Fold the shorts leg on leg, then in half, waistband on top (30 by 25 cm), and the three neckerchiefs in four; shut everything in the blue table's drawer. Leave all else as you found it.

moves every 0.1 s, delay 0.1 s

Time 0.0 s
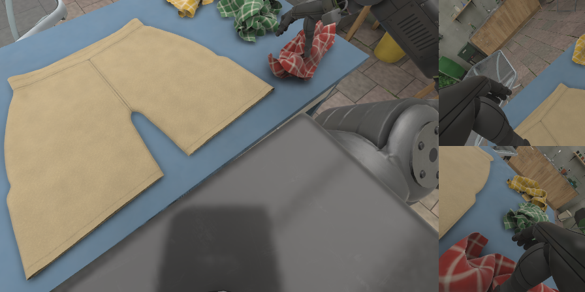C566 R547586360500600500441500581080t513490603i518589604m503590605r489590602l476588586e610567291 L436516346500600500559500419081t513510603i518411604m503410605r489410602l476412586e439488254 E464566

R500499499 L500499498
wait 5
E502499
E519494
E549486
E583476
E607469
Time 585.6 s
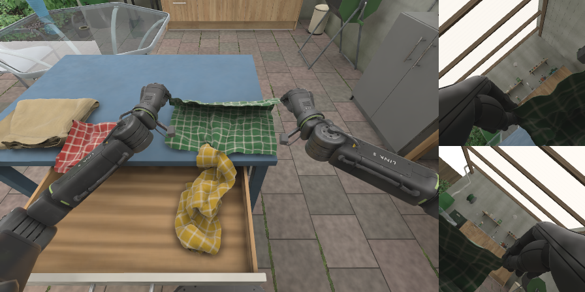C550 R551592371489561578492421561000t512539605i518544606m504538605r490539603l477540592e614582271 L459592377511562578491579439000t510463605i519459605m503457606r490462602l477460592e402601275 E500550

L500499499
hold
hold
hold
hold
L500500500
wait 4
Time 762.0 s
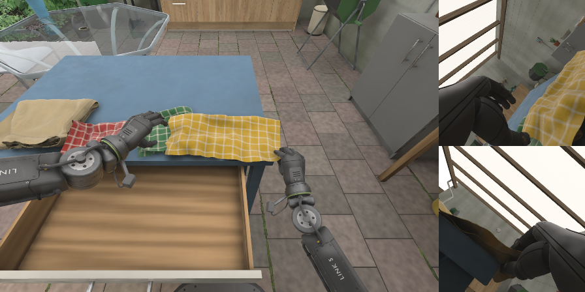C550 R546619341491541591496409541000t513531606i519542606m504540606r489538602l476540592e578624222 L459597344526574562450565443046t512490604i517432605m504432605r490431602l477429592e377553266 E500550

L514490517497508512500
L517491519497508512500
L520491521497508512500
L522492523497508512500
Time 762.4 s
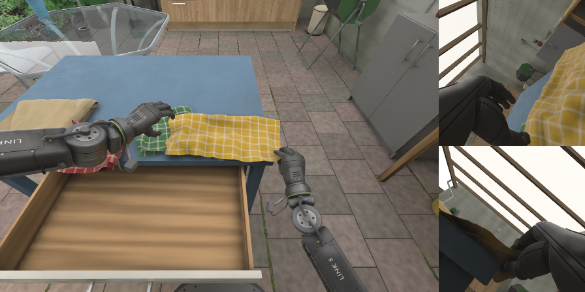C550 R546619341491541591496409541000t513531606i519542606m504540606r489538602l476540592e578624222 L464594350521580557437555446046t512490604i517432605m504432605r490431602l477429592e381544274 E500550

L524493524497507512500
L526494525497507511500
L527494525498506511500
L527495525498506510500
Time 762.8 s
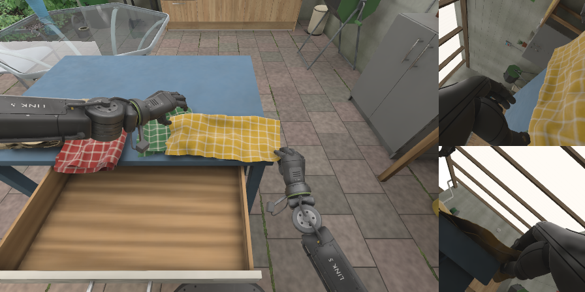C550 R546619341491541591496409541000t513531606i519542606m504540606r489538602l476540592e578624222 L472592359515584552426544450046t512490604i517432605m504432605r490431602l477429592e392533286 E500550

L527496523498506509500
L525497522498505508500
L523497520499505507500
L520498517499504506500
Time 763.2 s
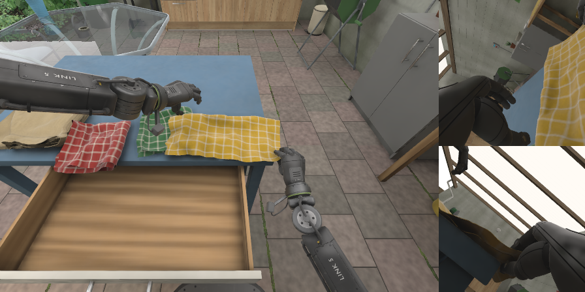C550 R546619341491541591496409541000t513531606i519542606m504540606r489538602l476540592e578624222 L480592366510586549419536454046t512490604i517432605m504432605r490431602l477429592e405525294 E500550

L514498511
L507499505500501502500
L502499501500500501500
hold
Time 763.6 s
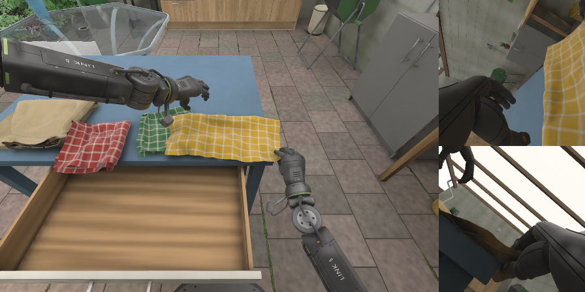C550 R546619341491541591496409541000t513531606i519542606m504540606r489538602l476540592e578624222 L483592369508587548416532456046t512490604i517432605m504432605r490431602l477429592e411523296 E500550

hold
hold
R499500499
R497500498 B501497500
R493500497 B501494500
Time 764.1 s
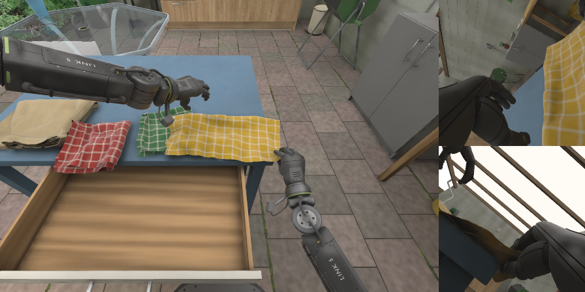C550 R546619341491541591496409541000t513531606i519542606m504540606r489538602l476540592e578624222 L483591369508587548416532456046t512490604i517432605m504432605r490431602l477429592e412522297 E500550

R491500497 B502491500
R488500496 B502489500
R486499496 B503487500
R484499496 B503486500
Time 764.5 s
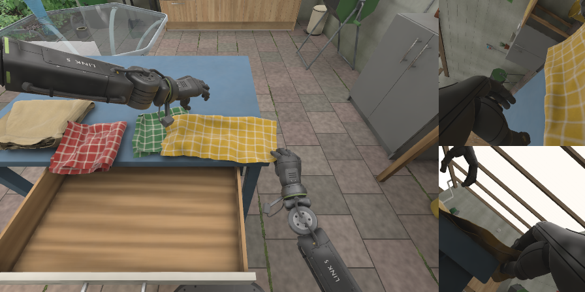C550 R542619340491541591496409541000t513531606i519542606m504540606r489538602l476540592e575625221 L483592369508587548416532456046t512490604i517432605m504432605r490431602l477429592e411523297 E500550

R483499495 B504486500
R482500495 B503486500
R483499495 B503487500
R485499496 B502488500
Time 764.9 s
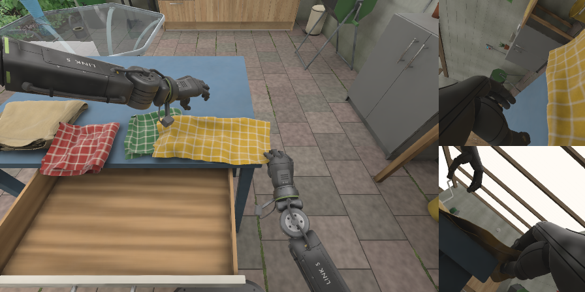C550 R536619338491541591496409541000t513531606i519542605m504540606r489538602l476540592e570626220 L483592369508587548416532456046t512490604i517432605m504432605r490431602l477429592e411522296 E500550

R488499496 B502491500
R491499498 B501494500
R494499498 B501497500
hold
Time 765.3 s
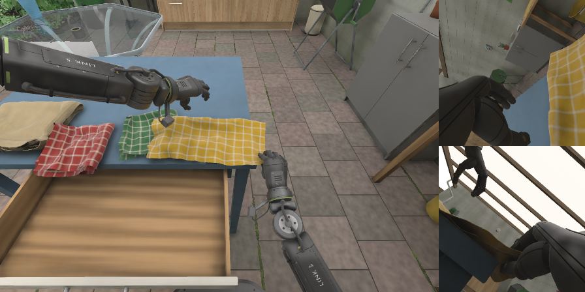C550 R533619338491541591496409541000t513531606i519542605m504540606r489538602l476540592e567627220 L483591369508587548416532456046t512490604i517432605m504432605r490431602l477429592e411522296 E500550

hold
hold
hold
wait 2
Le494508500
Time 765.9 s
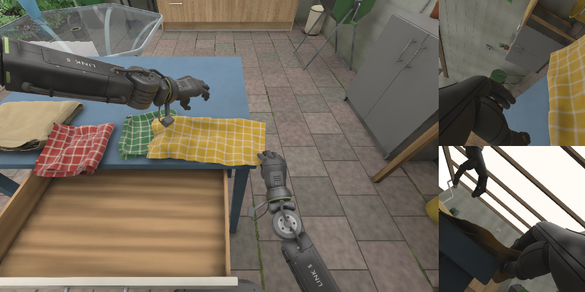C550 R532619338491541591496409541000t513531606i519542605m504540606r489538602l476540592e567627220 L483591369508587548416532456046t512490604i517432605m504432605r490431602l477429592e411523297 E500550

Le491514501
Le488519501
Le487522501
Le486524500
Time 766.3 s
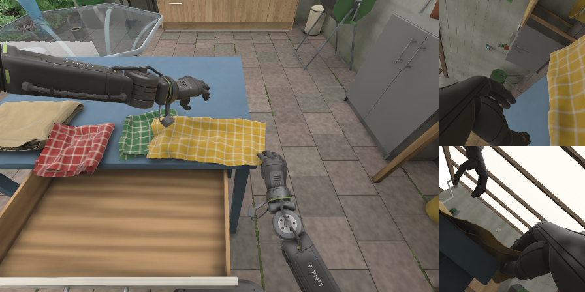C550 R532619338491541591496409541000t513531606i519542605m504540606r489538602l476540592e568627220 L483591369508587548416532456046t512490604i517432605m504432605r490431602l477429592e408527297 E500550

Le485529500
Le486532500
Le485536499
Le487540499
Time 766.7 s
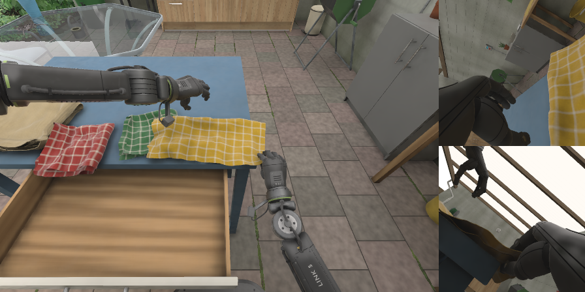C550 R532618338491541591496409541000t513531606i519542605m504540606r489538602l476540592e567627220 L484591369508587548416532456046t512490604i517432605m504432605r490431602l477429592e403537296 E500550

Le489544499
Le491547499
Le494548497
L501500499e499548498
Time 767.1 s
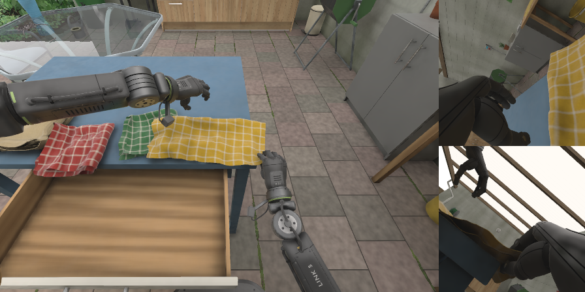C550 R532618338491541591496409541000t513531606i519542605m504540606r489538602l476540592e567627220 L484591369508587548416532456046t512490604i517432605m504432605r490431602l477429592e400552296 E500550

L505500500500501502500e504535501
L510500500499503504500
L517500501499504506500
L522501501498505508500
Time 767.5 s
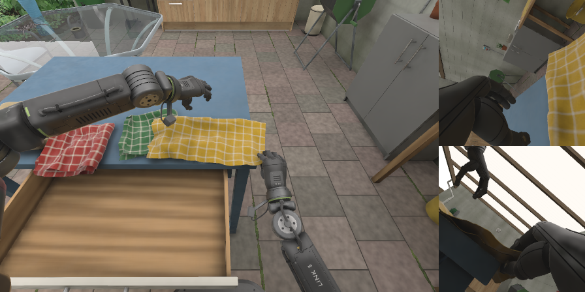C550 R532618338491541591496409541000t513531606i519542605m504540606r489538602l476540592e568627220 L486592369506588547414528458046t512490604i517432605m504432605r490431602l477429592e402560297 E500550

L526501501498506509500
L529503501498507511500
L532504501497507511500
L534504501497508512500
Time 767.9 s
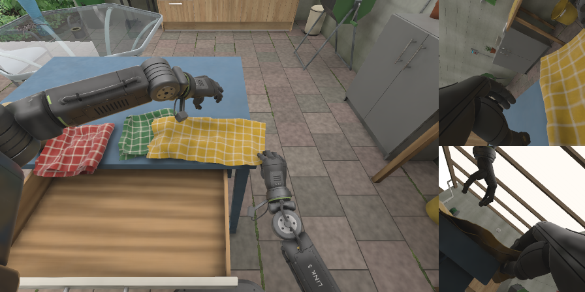C550 R532618338491541591496409541000t513531606i519542605m504540606r489538602l476540592e567627220 L495593370499590544409517463046t512490604i517432605m504432605r490431602l477429592e411558303 E500550

L536506501497508513500
L538506500497509513500
L540507500497508513500
L540508499497508513500
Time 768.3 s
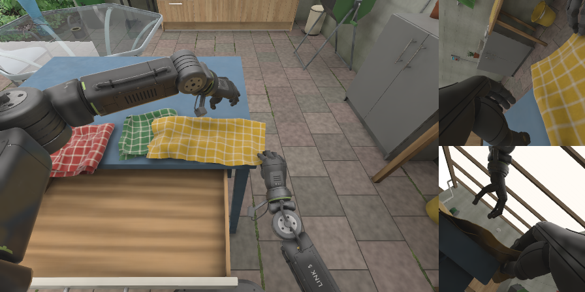C550 R532619338491541591496409541000t513531606i519542605m504540606r489538602l476540592e567627220 L507595370490590541404502472046t512490604i517432605m504432605r490431602l477429592e425555309 E500550

L540509499497508513500
L540510498497508512500e551495508
L539511498497507511500e552497505
L539512498498506510500e552499502
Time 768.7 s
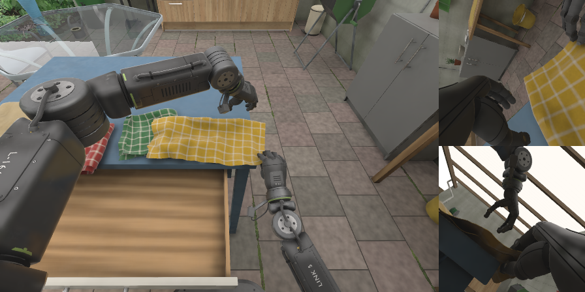C550 R532619338491541591496409541000t513531606i519542605m504540606r489538602l476540592e567627220 L520599370480590539403487481046t512490604i517432605m504432605r490431602l477429592e442553312 E500550

L537513498498506509500
L536513498498506508500
L533513498498506508500
L530513498499505507500
